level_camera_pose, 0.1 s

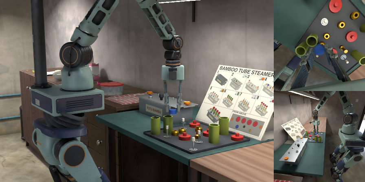R 153 377 1728, 0 100 -1, 100 0 -9, 34. Base. Camera 1283, 0 17 98, 100 1 0
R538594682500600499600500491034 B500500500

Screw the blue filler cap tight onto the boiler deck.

R536593695500600500593500537028
